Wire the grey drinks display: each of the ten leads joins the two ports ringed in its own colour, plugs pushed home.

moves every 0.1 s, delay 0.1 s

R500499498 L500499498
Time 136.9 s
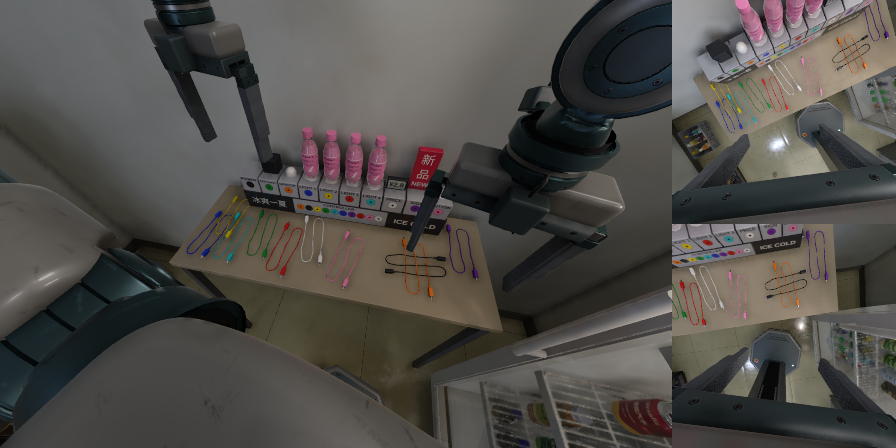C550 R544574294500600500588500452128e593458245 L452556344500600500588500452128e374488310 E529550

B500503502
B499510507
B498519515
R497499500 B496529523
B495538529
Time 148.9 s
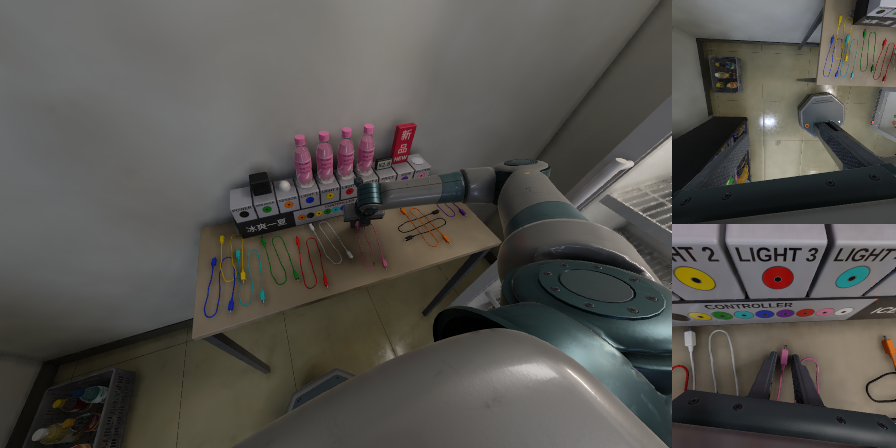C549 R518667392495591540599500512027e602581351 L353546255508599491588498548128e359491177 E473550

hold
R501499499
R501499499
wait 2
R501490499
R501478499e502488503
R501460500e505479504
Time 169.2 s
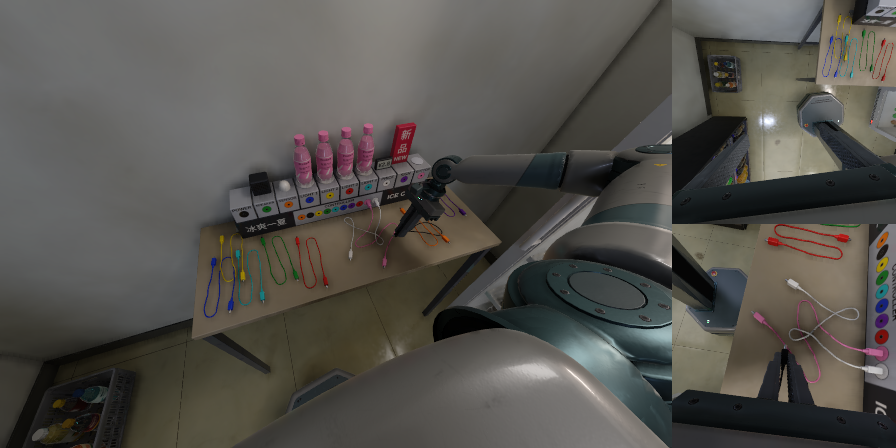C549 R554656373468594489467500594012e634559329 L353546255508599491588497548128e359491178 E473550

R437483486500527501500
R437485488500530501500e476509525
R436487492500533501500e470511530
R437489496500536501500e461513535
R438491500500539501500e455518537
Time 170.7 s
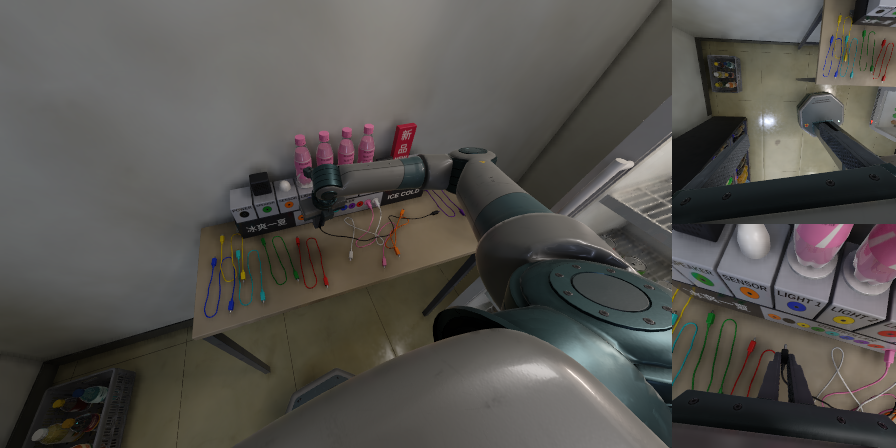C549 R481650379486594530591500541012e575581362 L353546255508599491588497548128e360491177 E473550

R491518523501506501500
R497511514
R499505507
R500502503
hold
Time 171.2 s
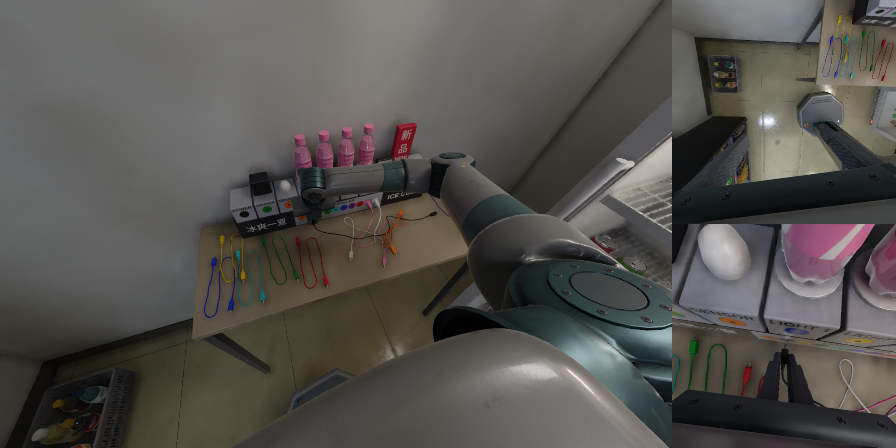C549 R476657388489594532595500532012e568585362 L353546255509599491588497548128e360491177 E473550

R501500500500501500500
R501499500
hold
hold
hold
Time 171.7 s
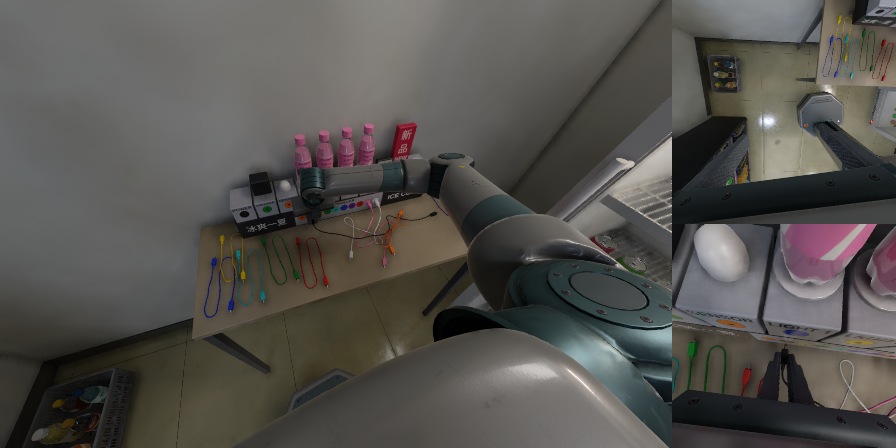C549 R476658388489594533595500531012e568585362 L353546255509599491588497548128e360491177 E473550

hold
R502499500
hold
hold
hold
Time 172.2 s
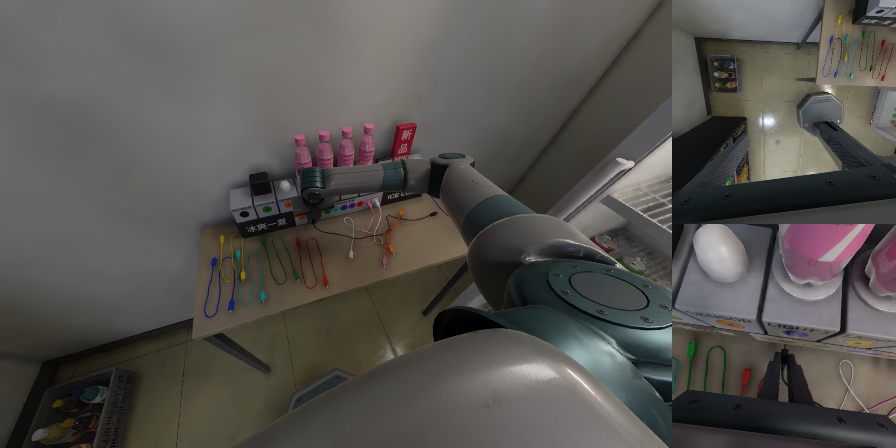C549 R476658389489594533595500531012e568585362 L353546255509599491588497548128e360491177 E473550

hold
R501499501
R500499502
R500499504
R499499505
R499499507
R499499509
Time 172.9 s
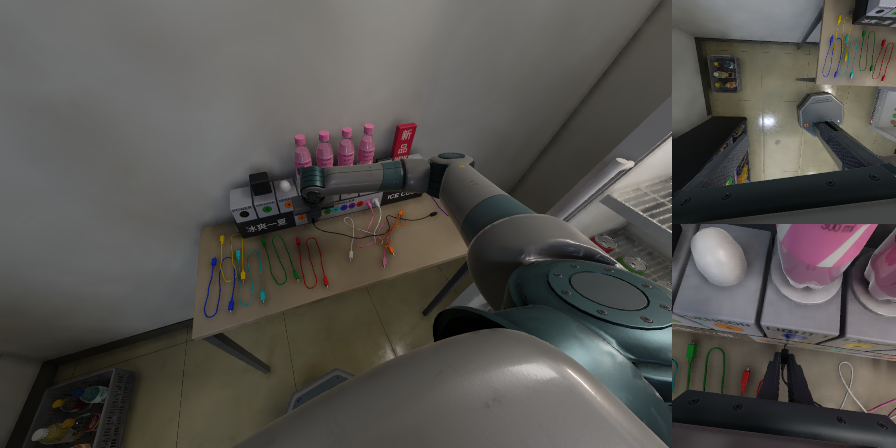C549 R476658390489594532595500531012e568585363 L353546255509599491588497548128e360491177 E473550

R497499512
R497499515
R497499515
R497500515
hold
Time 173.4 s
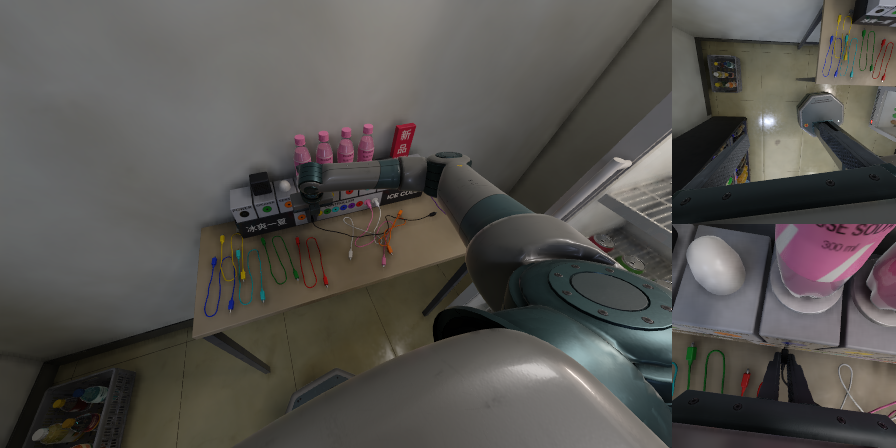C549 R474658393490595530595500532012e565584364 L353546255509599491588497548128e359491179 E473550

hold
hold
hold
R498499511
R497499512
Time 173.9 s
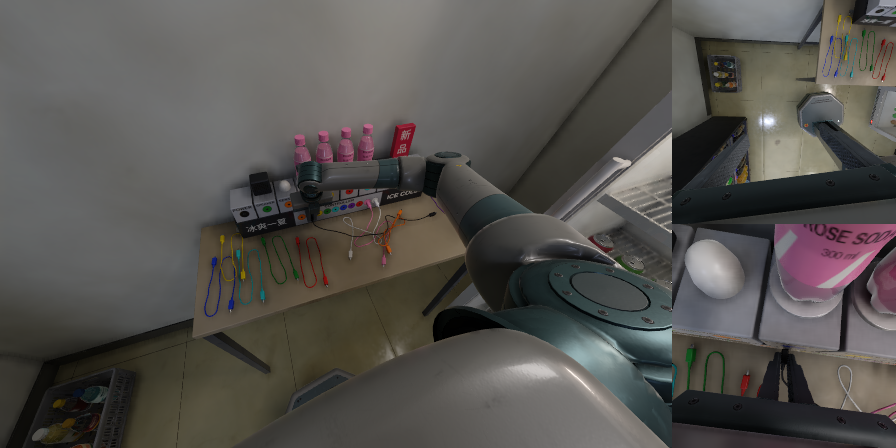C549 R474658393490595530595500531012e565584364 L353546256509599491588497548128e359491179 E473550

hold
R498499511
R499499505
R501499500
R501499499
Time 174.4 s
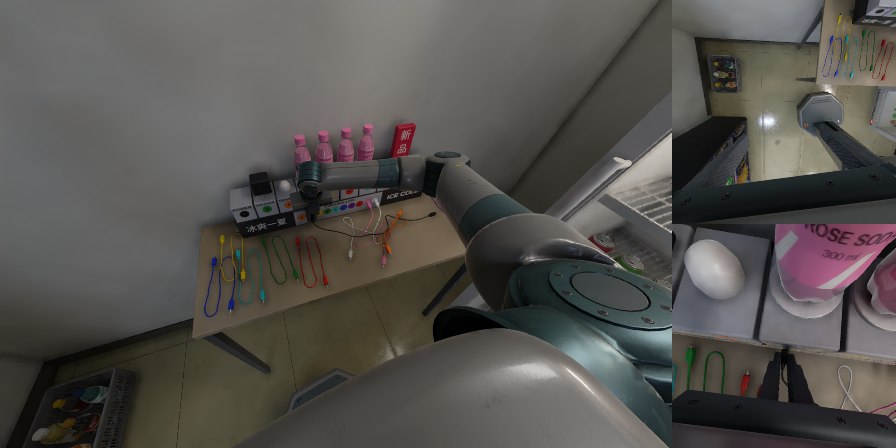C549 R474658393490595530595500531012e565584364 L353546256509599491588497548128e359491179 E473550

hold
R501498499
hold
hold
hold
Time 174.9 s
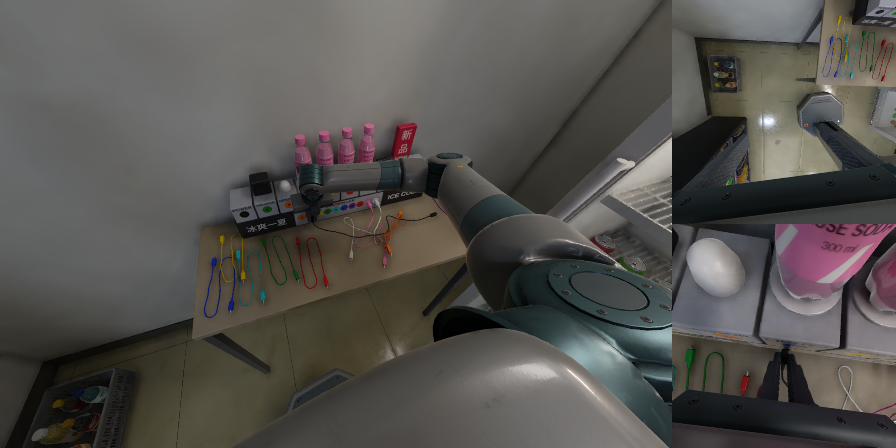C549 R475658392489594532595500531012e567585363 L353546255509599491588497548128e360491177 E473550

R501498499500500500515
hold
hold
hold
R502496497
R503488493
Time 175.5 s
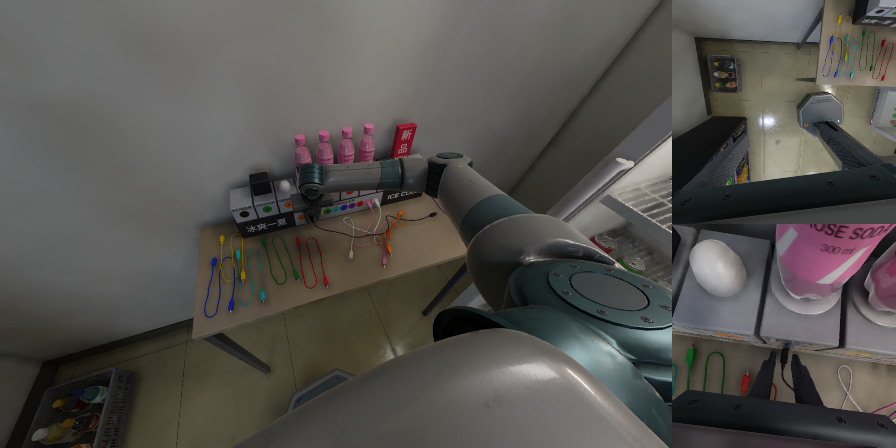C549 R475657392489594532595500531027e567585363 L353546255509599491588497548128e360491177 E473550

R500478483501500501500
R493470471502501501500e493490504
R481472460504502501500e479494505
R469481454505503501500
R467498458505504501500
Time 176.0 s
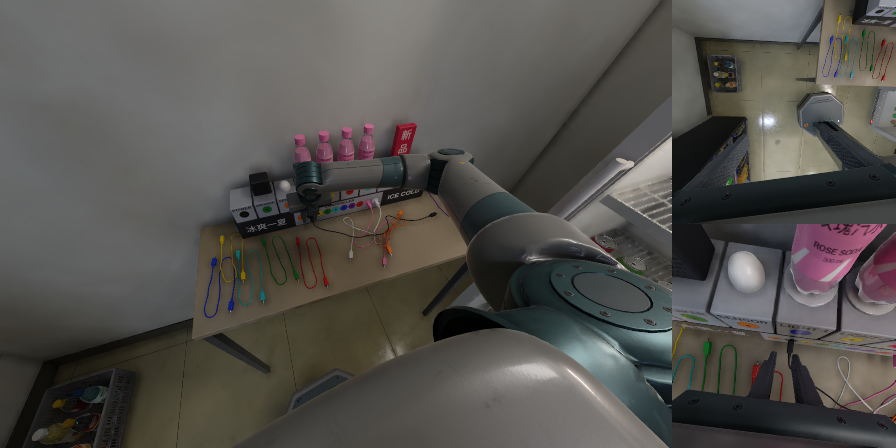C549 R473649384489593534595500530027e565582364 L353546255508599491588497548128e359491177 E473550

R474515470
R484524483
R493524492
R499518496
hold
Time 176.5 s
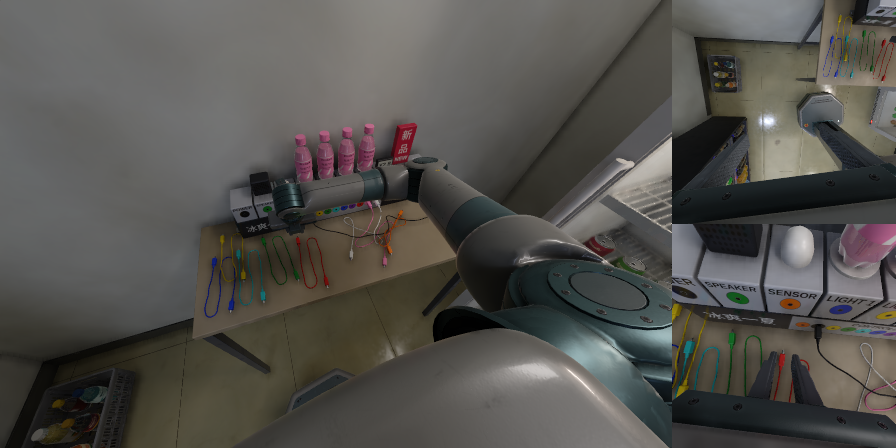C549 R463654372490592539596499527027e554589363 L353546255509599491588497548128e360491177 E473550

R501504499
hold
hold
hold
hold
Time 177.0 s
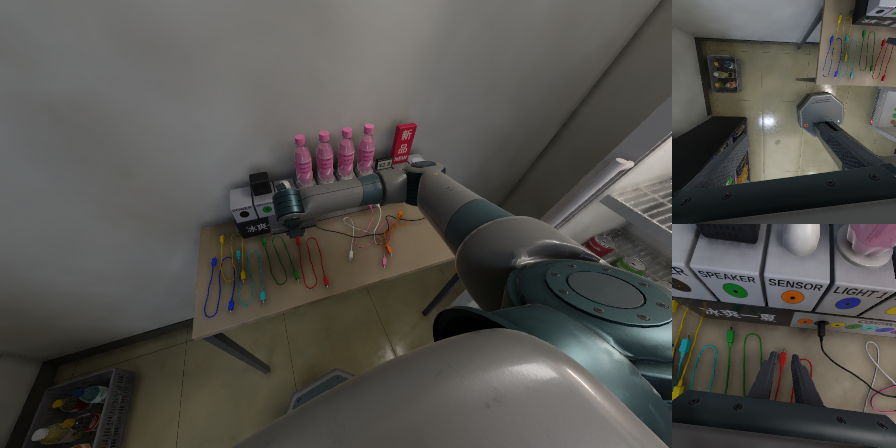C549 R463657372489592539596500527027e554590362 L353546255509599491588497548128e360491177 E473550

R501505499
R501512499500501501500
R500520499e497509496
R500524499501501500500e497511495
R500522499501501500500e496510496
